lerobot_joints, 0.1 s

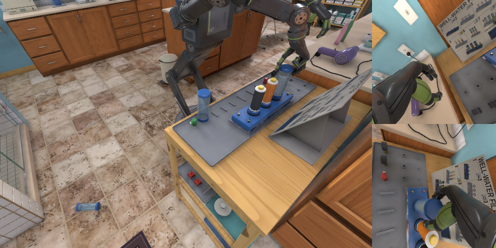R joints 118 6 -130 69 -49 52 173, 557 -12 983, -16 -26 -95, 60 74 -30, 66, tips 17 7 124, 23 89 125, 5 87 125, -10 43 56, -22 41 51. L joints 103 71 -87 113 73 -73 43, 496 321 1048, 4 0 -100, -100 0 -4, 41, tips 15 -19 124, 23 -74 126, 6 -75 126, -10 -40 66, -22 -39 60. Torso joints 386. Base. Camera 862 -816 1379, -57 42 -70, 62 78 -3
{"right_j1.pos": 118.3, "right_j2.pos": 6.5, "right_j3.pos": -129.6, "right_j4.pos": 69.1, "right_j5.pos": -48.5, "right_j6.pos": 51.8, "right_j7.pos": 172.9, "right_grip.pos": 68, "right_thumb_x.pos": 17.1, "right_thumb_y.pos": 7.0, "right_thumb_z.pos": 124.5, "right_index_x.pos": 23.3, "right_index_y.pos": 88.5, "right_index_z.pos": 125.3, "right_middle_x.pos": 5.2, "right_middle_y.pos": 86.9, "right_middle_z.pos": 125.3, "right_ring_x.pos": -10.2, "right_ring_y.pos": 42.6, "right_ring_z.pos": 56.0, "right_little_x.pos": -22.0, "right_little_y.pos": 41.3, "right_little_z.pos": 51.0, "left_j1.pos": 103.4, "left_j2.pos": 71.4, "left_j3.pos": -87.2, "left_j4.pos": 112.7, "left_j5.pos": 73.5, "left_j6.pos": -73.0, "left_j7.pos": 43.4, "left_grip.pos": 42, "left_thumb_x.pos": 15.4, "left_thumb_y.pos": -19.1, "left_thumb_z.pos": 124.2, "left_index_x.pos": 23.4, "left_index_y.pos": -74.4, "left_index_z.pos": 125.5, "left_middle_x.pos": 6.3, "left_middle_y.pos": -75.0, "left_middle_z.pos": 125.8, "left_ring_x.pos": -9.8, "left_ring_y.pos": -40.2, "left_ring_z.pos": 65.7, "left_little_x.pos": -21.7, "left_little_y.pos": -39.3, "left_little_z.pos": 59.6, "t1.pos": 385.7, "forward.pos": 0.0, "left.pos": 0.0, "turn_left.pos": 0.0}

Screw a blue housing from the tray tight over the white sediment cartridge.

{"right_j1.pos": 118.9, "right_j2.pos": 5.1, "right_j3.pos": -127.1, "right_j4.pos": 63.0, "right_j5.pos": -45.4, "right_j6.pos": 59.1, "right_j7.pos": 168.1, "right_grip.pos": 76, "right_thumb_x.pos": 15.9, "right_thumb_y.pos": 2.7, "right_thumb_z.pos": 124.4, "right_index_x.pos": 23.3, "right_index_y.pos": 90.5, "right_index_z.pos": 125.3, "right_middle_x.pos": 6.2, "right_middle_y.pos": 90.9, "right_middle_z.pos": 125.2, "right_ring_x.pos": -10.2, "right_ring_y.pos": 41.6, "right_ring_z.pos": 60.0, "right_little_x.pos": -22.0, "right_little_y.pos": 40.3, "right_little_z.pos": 55.0, "left_j1.pos": 103.4, "left_j2.pos": 71.4, "left_j3.pos": -87.1, "left_j4.pos": 112.7, "left_j5.pos": 73.5, "left_j6.pos": -73.0, "left_j7.pos": 43.4, "left_grip.pos": 42, "left_thumb_x.pos": 15.3, "left_thumb_y.pos": -18.5, "left_thumb_z.pos": 124.3, "left_index_x.pos": 23.6, "left_index_y.pos": -75.2, "left_index_z.pos": 125.6, "left_middle_x.pos": 6.3, "left_middle_y.pos": -75.3, "left_middle_z.pos": 125.8, "left_ring_x.pos": -9.8, "left_ring_y.pos": -40.2, "left_ring_z.pos": 65.8, "left_little_x.pos": -21.3, "left_little_y.pos": -39.2, "left_little_z.pos": 58.9, "t1.pos": 386.0, "forward.pos": 0.0, "left.pos": 0.0, "turn_left.pos": 0.0}
